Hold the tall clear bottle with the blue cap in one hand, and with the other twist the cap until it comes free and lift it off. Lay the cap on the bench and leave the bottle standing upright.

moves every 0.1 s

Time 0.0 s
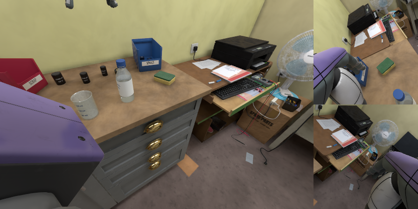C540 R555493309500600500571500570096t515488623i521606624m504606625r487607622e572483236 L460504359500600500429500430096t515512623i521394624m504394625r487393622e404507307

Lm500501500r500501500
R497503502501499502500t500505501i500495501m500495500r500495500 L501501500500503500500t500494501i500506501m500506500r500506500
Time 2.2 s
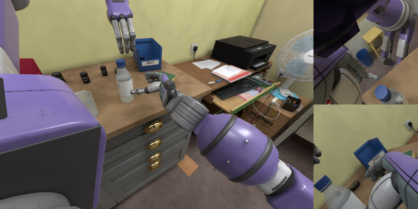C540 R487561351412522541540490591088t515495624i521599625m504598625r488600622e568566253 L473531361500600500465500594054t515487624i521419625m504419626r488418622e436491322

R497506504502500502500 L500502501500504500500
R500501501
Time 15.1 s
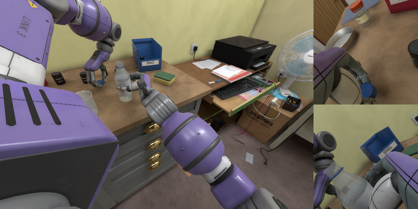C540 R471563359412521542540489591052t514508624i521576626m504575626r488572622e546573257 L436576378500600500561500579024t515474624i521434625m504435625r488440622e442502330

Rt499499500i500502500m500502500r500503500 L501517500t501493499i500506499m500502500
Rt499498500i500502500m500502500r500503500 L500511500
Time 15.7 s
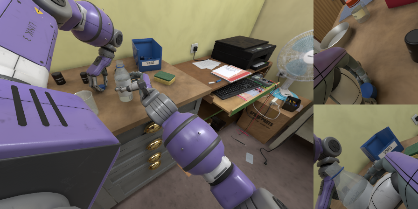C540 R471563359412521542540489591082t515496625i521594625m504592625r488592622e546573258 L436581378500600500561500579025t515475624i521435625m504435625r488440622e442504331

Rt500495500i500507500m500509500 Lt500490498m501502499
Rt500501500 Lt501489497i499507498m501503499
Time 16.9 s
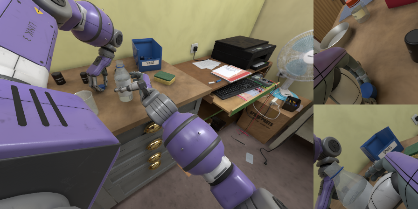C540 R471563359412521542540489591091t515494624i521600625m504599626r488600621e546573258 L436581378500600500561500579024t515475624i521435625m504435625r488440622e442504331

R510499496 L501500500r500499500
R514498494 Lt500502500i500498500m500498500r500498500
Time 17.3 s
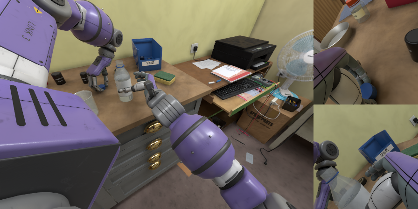C540 R477563357412521542540489591092t515493624i521601625m504600626r488601621e552574255 L436580378500600500561500579029t515477624i521432625m504433625r488439622e442504331

R524495488 L500491500t500508500i500491500m500490500r500486500
R526493488 L500485500t500511500i500488500m500487500r500481500
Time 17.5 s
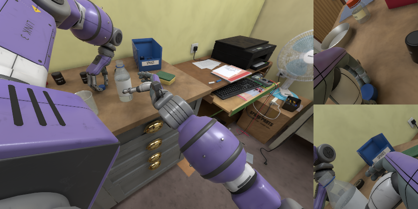C540 R482562354412521542541489591092t515493624i521601625m504600626r488601621e557574253 L436579378500600500561500579035t515479624i521429625m504429625r488434622e442503330

R526492488 L500474500t500508500
R525491488e528491490 L500466500
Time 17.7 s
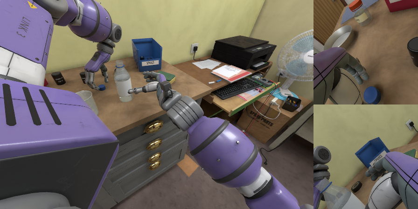C540 R487560352412521542541489591092t515493624i521601625m504600626r488601621e562573251 L436574378500600500561500579051t514486624i521421625m504421625r488421622e441501329

R523490489 L500460500
R521490490 L500461500
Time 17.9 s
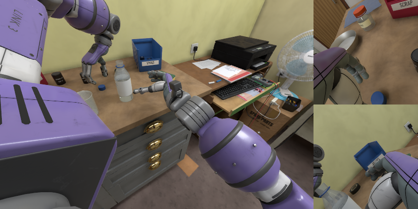C540 R492558350412521542541489591092t515493624i521601625m504600626r488601621e567571249 L436566378500600500561500579053t514487624i521419625m504419625r488419622e441498328

R515492493 L500470500
R510495496 L500480500
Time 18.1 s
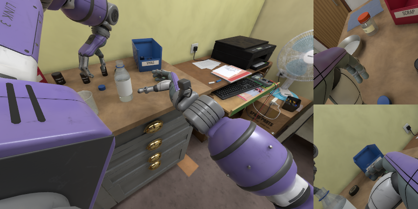C540 R495556348412521542541489591092t515493624i521601625m504600626r488601621e571570248 L436559378500600500561499579053t514488624i521419625m504419625r488419622e441496327

R505497498 L500490500
hold
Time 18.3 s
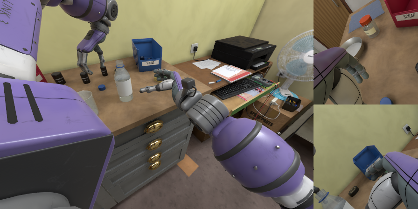C540 R497555347412521542540489591092t515493624i521601625m504600626r488601621e572569247 L436557378500600500561500579053t514488624i521419625m504419625r488419622e442495326

hold
hold
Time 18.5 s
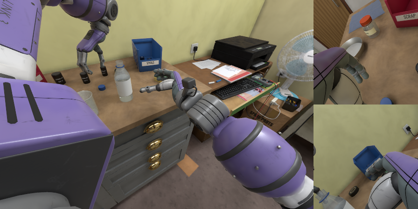C540 R497555347412521542540489591092t515493624i521601625m504600626r488601621e572569247 L436557378500600500561500579053t514488624i521419625m504419625r488419622e442495326

hold
hold
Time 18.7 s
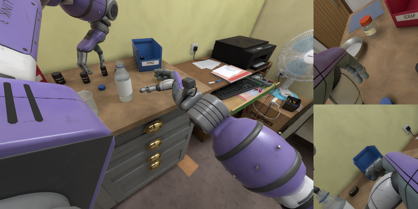C540 R497555347412521542540489591092t515493624i521601625m504600626r488601621e572569247 L436557378500600500561500579053t514488624i521419625m504419625r488419622e442495326

hold
hold
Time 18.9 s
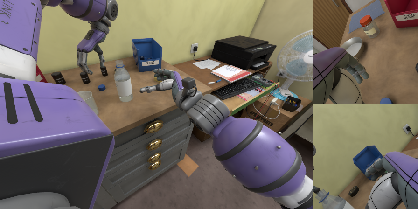C540 R497555347412521542540489591092t515493624i521601625m504600626r488601621e572569247 L436557378500600500561500579053t514488624i521419625m504419625r488419622e442495326

hold
hold
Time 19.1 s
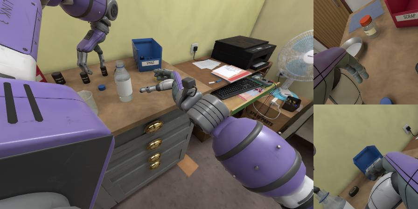C540 R497555347412521542540489591092t515493624i521601625m504600626r488601621e572569247 L436557378500600500561500579053t514488624i521419625m504419625r488419622e442495326

done
